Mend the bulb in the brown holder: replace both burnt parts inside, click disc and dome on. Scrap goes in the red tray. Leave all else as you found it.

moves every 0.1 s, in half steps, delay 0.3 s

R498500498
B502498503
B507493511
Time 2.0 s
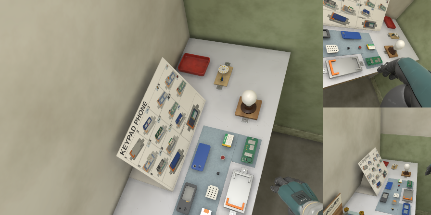C557 R546730301500600500466500594096t515488623i521606624m504606625r487607622l472604602e632692306

B515485524
B523477537
R502500502 B531471548
B537465556
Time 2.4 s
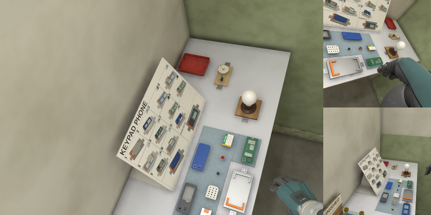C557 R545730302500600500464500593096t515488623i521606624m504606625r487607622l472604602e632692307

B543461564
B547457572
B551455577
B553453580
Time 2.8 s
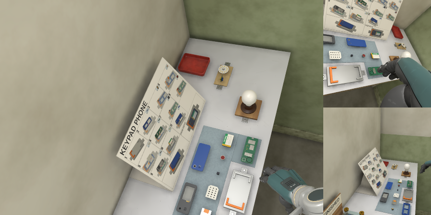C557 R540730311500600500451500587096t515488623i521606624m504606625r487607622l472604602e626692326

B553453580
B553453580
B551455577
B548457573
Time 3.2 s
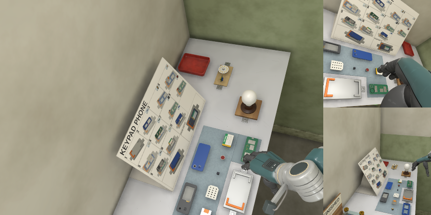C557 R530730323500600500433500574096t515488623i521606624m504606625r487607622l472604602e611692356

B543461566
B537466558
B531471549
B524477538
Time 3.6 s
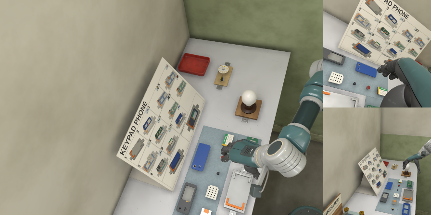C557 R518730332500600500419500558096t515488623i521606624m504606625r487607622l472604602e589692382

B517484527
B509491514
hold
hold
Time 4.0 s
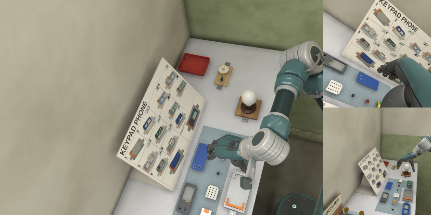C557 R509730336500600500412500547096t515488623i521606624m504606625r487607622l472604602e571692395

hold
hold
hold
hold
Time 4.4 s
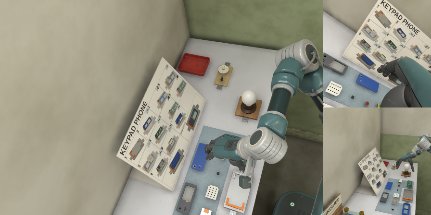C557 R508729336500600500411500546096t515488623i521606624m504606625r487607622l472604602e568692398

hold
hold
Rm500499500
Ri498500500m500485500r500492501l500499501
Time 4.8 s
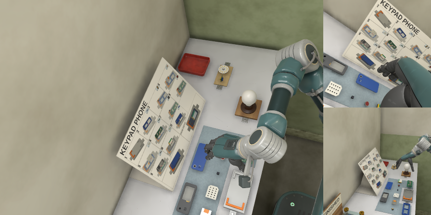C557 R508730336500600500411500546096t515488623i521606624m504606625r487607622l472604602e568692398

Ri496500500m500453485r500462496l502480507
Ri495500500m501445465r502437471l505448498
Rm502458453r502447450l507438471
Ri498500500m502482464r502474451l505459452
Rr501495473l502486462
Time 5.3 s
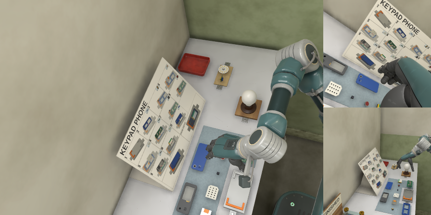C557 R508730336500600500411500546086t515488623i518605624m504573619r487581621l473592608e568692398

Rl500500482
Rr500500498
R500500506t500505501i500495501r500500498
R498502522t500511501i500489501
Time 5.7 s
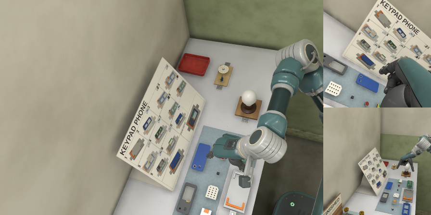C557 R508730336500600500411500546072t515488623i516605624m506543575r490540568l478538563e568692398

R501504546500498500500t500512501i500489501r500500499
R501508574500496500500t500513500i500488500
R503510594500496500500t500507501i500492501m500500499l501501499
R509512605500496500500t501524499i501475499m500500497r500501498l501501498
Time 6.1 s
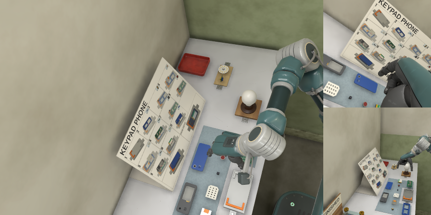C557 R508730339500600500411500545059t515496624i516597625m506543575r490540566l478539560e569693400

R516516607500496500500t500503500i500498500m500501500r500501500l500500499e565548571
R523518606502496500500t501518498i501484498m500500499r500500499l500500499e574550565
R529520604502496500500t499491500i499511500m500500502r500500501l500500501e578552560
R535520603502496500500i499508500m500500501
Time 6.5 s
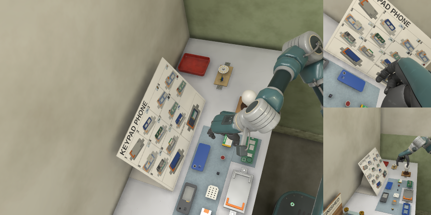C557 R509732359500600499410501543032t516514625i516577626m506543573r490540565l479539559e577701413

R543522599500496500500
R549526596500496500500
R556526592502496502500
R560528588502496500500
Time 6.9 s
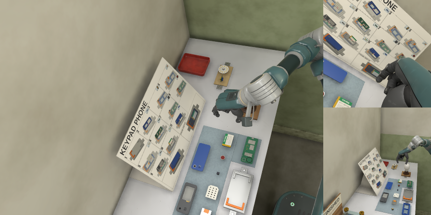C557 R515737382500600500408500540040t515509625i515585626m506544574r490540566l479539560e593712425

R564528583500496500500
R565528575500496500500
R556524560
R541518541
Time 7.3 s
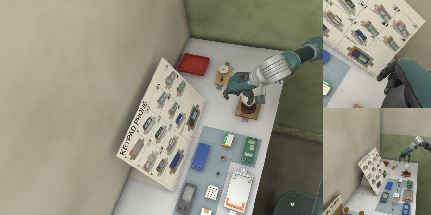C557 R528743403500600500407500537043t515507625i515587625m506544574r490540566l479539560e616729434

R525510522
hold
hold
hold
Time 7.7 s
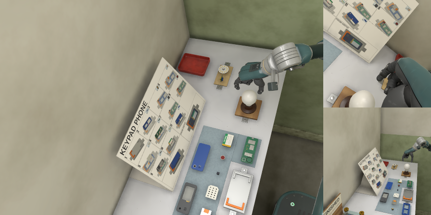C557 R537747413500600500407500536043t515507625i515587625m506544574r490540566l479539560e628737433

R500498498500498500500
R500500498
R502514500
R502532500
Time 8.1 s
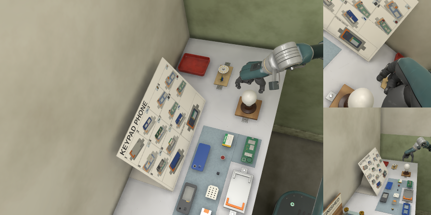C557 R538748413500600500406500535043t515507625i515587625m506544574r490540566l479539560e628737433

R502552500
R502560500
R502554500
R502540498t500502500i500498500
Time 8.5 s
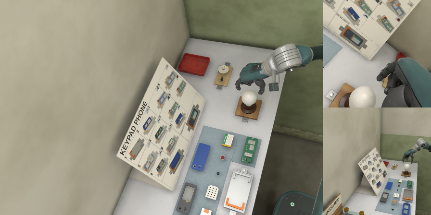C557 R538752414500600500406500535043t515507625i515587625m506544574r490540566l479539560e630738433

R500522496t500504500i500495500
R500510498t500504500
Rt500503500i500495500
Rt500503500i500495500
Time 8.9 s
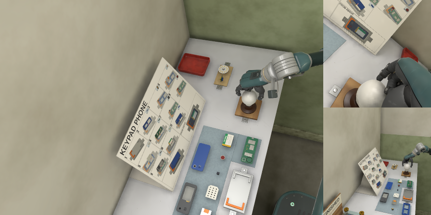C557 R538762414500600500406500535041t515508625i515585625m506544574r490540566l479539560e634743433

Rt500503500i500495500
Rt500499500i500499500
Rt501518498i502481497m500500499r500500499l500500499
Rt503538491i504462489m500500497r500500497l500500497
Rt505552481i507450479l501500497
Rm500500497r500500497
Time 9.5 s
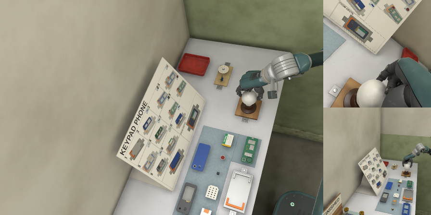C557 R538762414499600500406500535036t515511625i515580626m506544573r490540566l479539560e634743433

Rt506553478i509450476m500500497r500500497l501501498
R500500496t506551479m500500497l501501498
Rt506549479i508448475m500500497r500500497l500500498
Rm500500497r500500497l500500498
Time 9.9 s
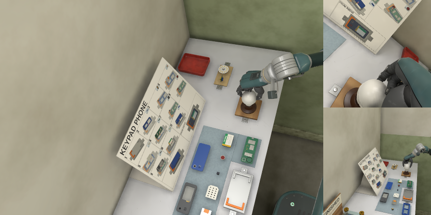C557 R538763414500600500406500535029t514517624i515577625m506544569r490540563l479539557e634743433

hold
Rm500501497r500501497l500501498
hold
R496494496
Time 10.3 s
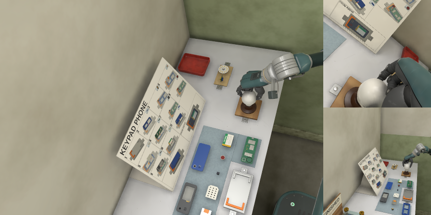C557 R539763414500600500406500535028t515518624i515579624m506544565r490540559l479540554e634743433

R496490496r500501499l500501498
R496486496
R498482496
R498478496t506548480r499501499
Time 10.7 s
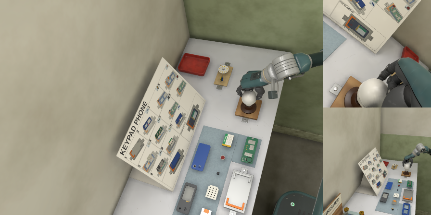C557 R539763414500600500406500535029t514518624i515579624m506545563r490541557l478541552e634743433

R498476496t504538488i506457486
R498478498t501512498i501483498r500501500e500488498
R500476500t500498500i501499500r501499501
R502482498t500499500
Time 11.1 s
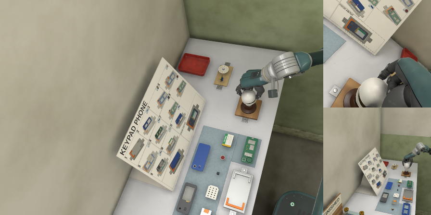C557 R538760414500600500406500535028t515520624i515581624m506545563r490542556l478542551e633742433

Ri501500500
Rt501511499i501493500m500499511r499499509l501497509
Rt502525496i502480498m500499509r499499507l501498507
Rt504540488i504463491m500500504r499500503l501499504
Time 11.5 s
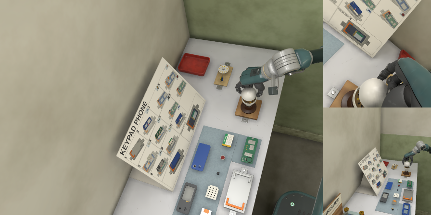C557 R538757414500600500406500535034t514514624i515582624m506545563r491542557l478542551e633740433

Rt505549480i506451482m500500497r500500497l500501498
R502498496t505546482i506454484r500500497
R502498494t504541485i505459487m500500497r500500497l500501498
Rt504533489i505465491m500500497r500501497l500501498
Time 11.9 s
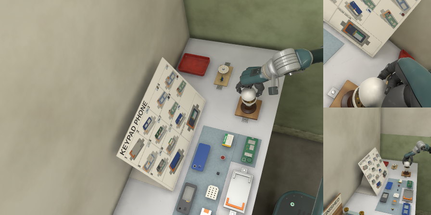C557 R538757414500600500406500535029t515519624i515581625m506544570r490541563l479540557e633740433

R500498496t502526493i504472495m500500497l500501498
Rt501519496i503480498m500500497r500501497l500501498
Rt500514498i501485499l500501498
R502492498t500509499i502489500m500501498r500501498
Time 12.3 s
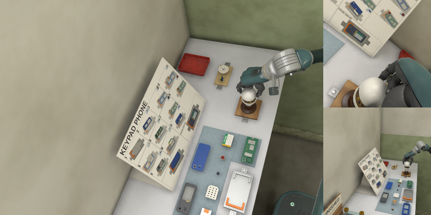C557 R538756414500600500406500535028t515519624i515581625m506544566r490541559l478541554e633740433

R502478502t500509499i501490500r500501499
R511478521502506500500t501514497i501485498
R522496554502512500500t502519496i502480497
R536516583500516500500t501520496
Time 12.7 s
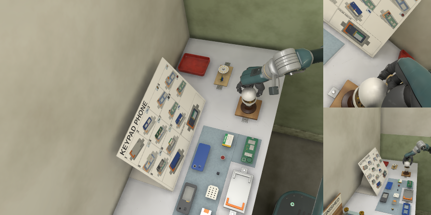C557 R538755414500600500406500535031t515517625i515582626m506544563r490542556l478542551e633740433

R541524597500518500500
R540536591500518500500
R531554574502514500500t502520496
R521572550502510500500
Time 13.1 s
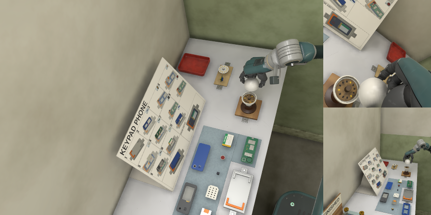C557 R543756427500600500410500543030t515517624i515581626m506545563r490543556l478542551e637743432

R512584525
R506582506
R502570498
R500550496
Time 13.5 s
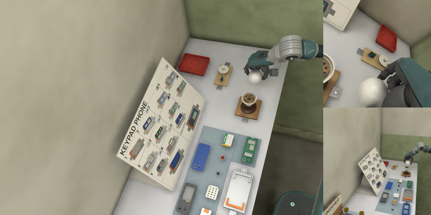C557 R549770441500600500414500551030t514518624i515581626m506545563r490543556l478542551e648750428

R500532496500500500500
R500516498
R500506498
hold
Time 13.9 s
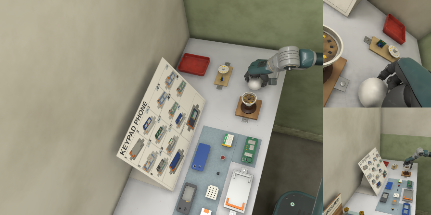C557 R549781441500600500414500551030t515518624i515581626m506545563r490543556l478542551e651752426

hold
Rt501510499i500491499
Rt500501500i500500501
Rt500499500i500501500
Rt500499500i500501500
Rt500498500i500501500
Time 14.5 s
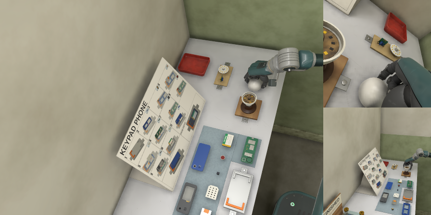C557 R549783441500600500414500551031t515517624i515581625m506545563r490543556l478542551e651752426

Rt500498500i500502500
Rt500490500i500507500m500499504r500500503l501498502
Rt500491500i500506500m500498507r500499504l500499503
Rt500494500i500502500m500499509r500497504l501498505
Ri500498500r500498505l500499504
R500490498t500499500i500499500m500501504r500499505
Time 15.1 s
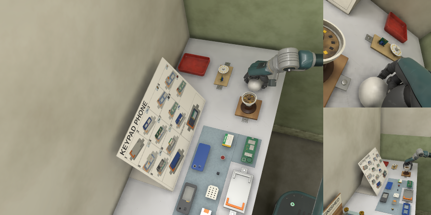C557 R549783441500600500414500551038t514512625i515586626m506544564r490542557l478542552e651752426

R500478498r500500504l500500502
R500454498m500500502
R500426496r500500502l500500502
R497408488t500504500i500496500l501499502
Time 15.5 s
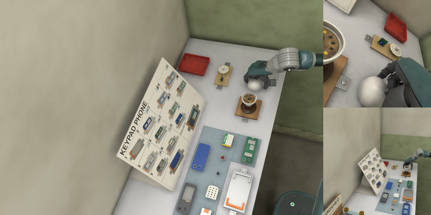C557 R549782441500600500414500551045t514506625i515588626m506543572r490540563l478540557e651752426

R490404471500496500500t500510500i500491500
R480418446500492500500t500510500i500490500
R468444420500486500500t500510500i500490500
R462468407500482498500t500509500i500488500e457468513
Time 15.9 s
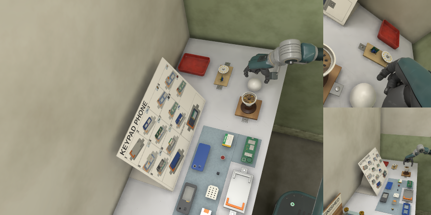C557 R549767440500600500414500551043t514507625i515586626m506543574r490540566l479539559e646749429

R462482407500482498500t500509500i500487500
R469488422500486500500t500509500
R478494440500490500500t501510500i501493500
R486494465500494500500t501504499i501493499r500500499
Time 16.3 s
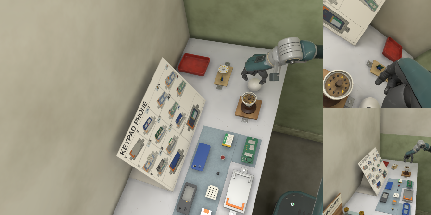C557 R543757427500600500410500543026t514518625i515575626m506543574r490540566l479539560e638744431

Rt500501500i500497500
Rt500501499i500498499
Rt501508498i501493498m500500499r500500499l500501499
Rt500503500i500501500m499500500r500500501l500501500
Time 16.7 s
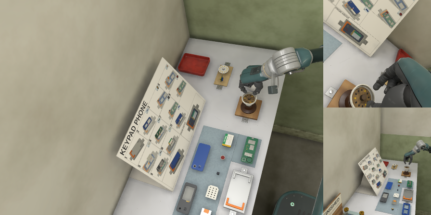C557 R538755415501600501407500536010t515529625i516563626m506543574r490540566l479539560e631739433

R500504496r500500501
R500514496500500502500m500500501l500500501
R502524496
R502532498
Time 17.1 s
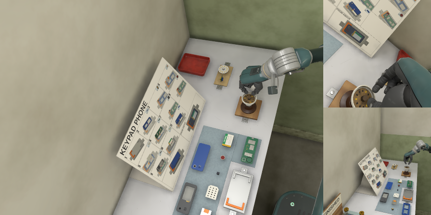C557 R538755414501600500407500536003t516533623i516558624m506543574r490540565l479539559e631739433

R500530498
R500524498
R500516496t500505500i500495500
R502510496
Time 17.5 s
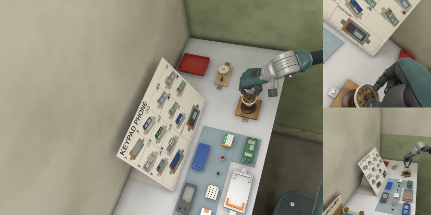C557 R538759414500600500407500536007t515531624i516562625m506543575r490540566l479539560e633741433

R500504498t500505500i500495500
hold
R500500498t500506498i501493498m500500499r500500499l500500499
Rt501513495i502488495m500500497r500500497l500500497
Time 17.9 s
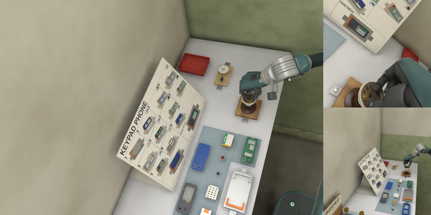C557 R538763414500600500407500536002t515534624i516559626m506543575r490540566l479539560e634742433

Rt502517493i503483493l501500497
Rm500500497r500500497
Rm500500497r500500497l501501498
Rm500500497r500500497l500500498
Rm500500497r500500497l500500498
R500496498m500500497r500500497l500500498
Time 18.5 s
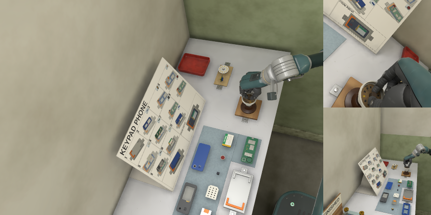C557 R538764414500600500407500536000t515536624i516557625m506544571r490540563l479540557e634743433

R500492498
R500484496m500500497r500501497l500501498
R502474496
R502470496m500500497l500501498
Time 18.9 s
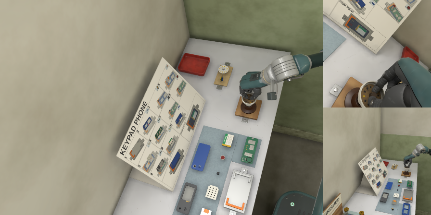C557 R538764414500600500407500536000t516536624i516557625m506544568r490540560l479540554e634743433

R500468498
R500474498m500501498r499501499
R500486496
hold
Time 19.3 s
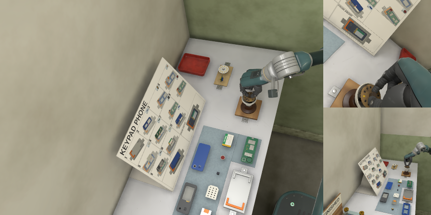C557 R538759414500600500407499536000t516536624i516557625m507544565r490541557l478541552e633741433

R500498498r500502499l500501499
hold
R500492500
R498480502t501515495i503485494
R483480517500502500500i503486495
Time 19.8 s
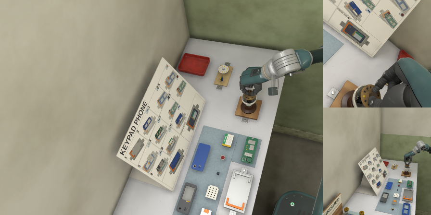C557 R538756414500600500407500536000t516536624i516557625m507545563r490542556l478542551e632740433

R459494545500506500500t501514496i502486495e478484502
R441510570500510500500e470490506
R432514581500514500500e459492507
R430516583500514500500e453492507
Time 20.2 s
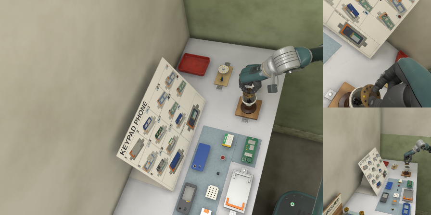C557 R537753416500600500407500536000t515536624i517557625m507545563r490543556l478542551e630739433

R428516585502514500500e452488505
R428514585502514502500
R428514585502514502500
R428516585500514502500
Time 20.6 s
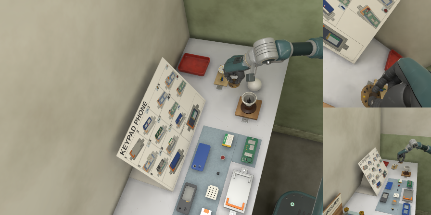C557 R521756434500600499411501545000t515536624i516557625m507545563r490543556l478542551e619736435

R428516585500514500500
R428516585502514500500
R428516583502512502500
R428518583502514502500
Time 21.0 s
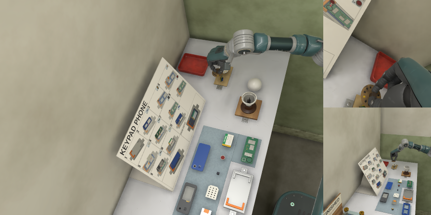C557 R508759450500600499415501552000t515536624i516557625m507545563r490543556l478542551e609734435

R430524583502514502500
R439540570502512500500
R456562549502508500500
R476572526
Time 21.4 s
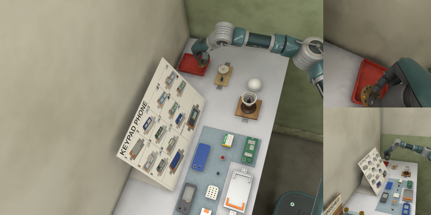C557 R493763468500600499420501560000t515536624i516557625m507545563r490543556l478542551e591733433

R491566509502502502500
R500550500
R502532496
R500518496
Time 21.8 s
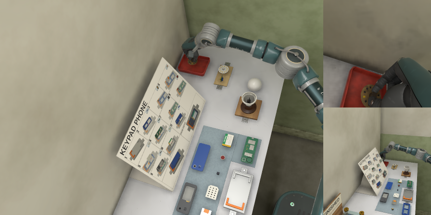C557 R483774479501600499424501564000t515536624i516557625m507545563r490543556l478542551e577737429

hold
hold
Rt501507498i501493498
Rt499500500i500499500
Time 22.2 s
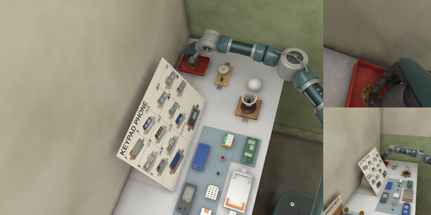C557 R483782479500600500424500565000t515536624i516557625m507545563r490543556l478542551e578741430

Rt500499500i500501500
Rt500498500i500502500
Ri500503500
Rt500497500i499503500
Rt500497500i499504500
Rt500496500
Ri499504500
hold
